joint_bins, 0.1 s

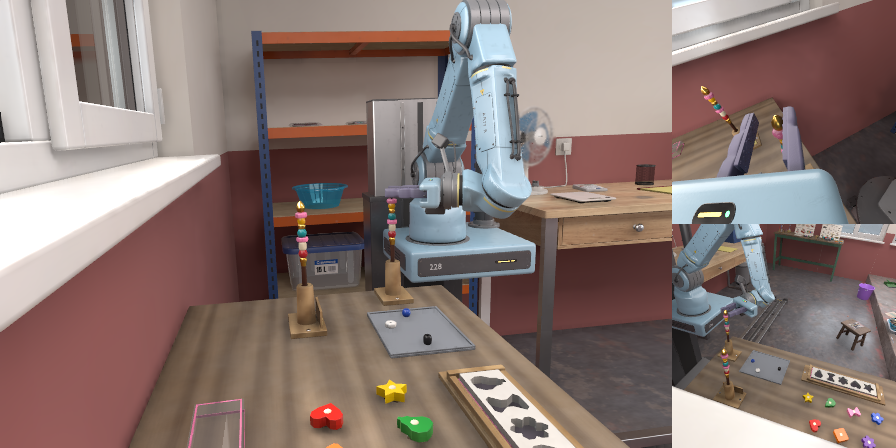R joints 2 36 -1 128 -110 116 -54, 383 -199 212, -38 -92 0, -92 38 0, 30. Torso joints 497. Camera 1278 -432 330, -97 13 -19, 14 99 -4

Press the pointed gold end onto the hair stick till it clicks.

128 128 128 128 128 128 128 107 128
